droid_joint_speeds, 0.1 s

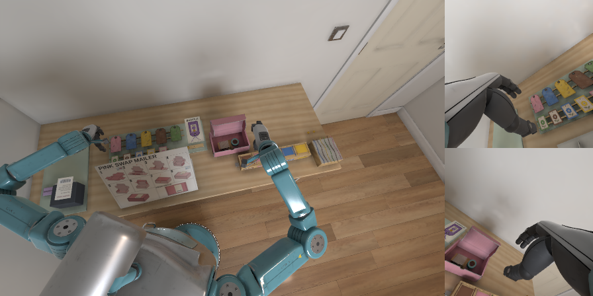R joints 75 46 -48 107 56 -72 30, 570 -196 415, 29 11 -95, 89 33 31, 55, tips 15 12 124, 21 82 125, 4 82 126. L joints 62 91 -55 129 57 -86 80, 392 450 311, 0 0 -100, -75 -66 0, 71, tips 15 -3 125, 21 -90 126, 4 -90 125. Torso joints 406. Base. Camera 165 -171 1151, 40 11 -91, 31 -95 2

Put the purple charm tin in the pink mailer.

[0.00, 0.00, 0.00, -0.02, 0.00, 0.01, -0.01, 0.42, 0.000, 0.000, 0.000, 0.000, 0.000, 0.000, 0.000, 0.000, 0.000, -0.23, 0.46, -0.25, -0.03, -0.12, 0.31, 0.46, 0.20, 0.000, 0.000, 0.000, 0.000, 0.000, 0.000, 0.000, 0.000, 0.000, 0.000, 0.000, 0.000, 0.00]
